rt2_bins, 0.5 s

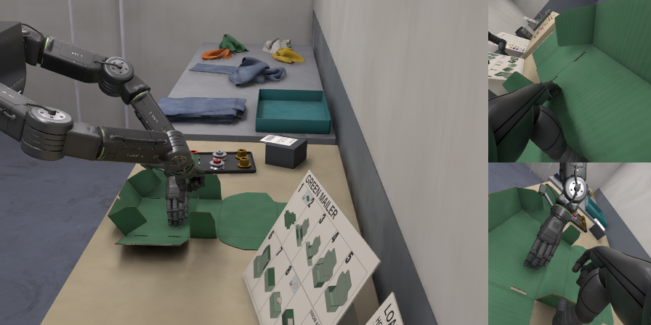R 588 -152 121, 4 5 -100, 28 96 6, 30, tips 13 10 91, 13 68 91, 6 37 62, -8 34 56, -17 33 50. L 538 -9 -3, 1 -2 -100, -7 100 -2, 81, tips 13 32 88, 18 -110 89, 4 -111 90, -10 -111 87, -26 -104 71. Base. Camera 677 -1642 787, 4 93 -36, 100 -3 2

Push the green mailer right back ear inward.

0 138 129 126 123 132 141 161 128 128 128 128 128 128 128 128 128 128 128 128 128 128 128 128 128 128 128 128 128 0 128 127 127 128 128 128 128 128 128 128 128 128 128 128 128 128 128 128
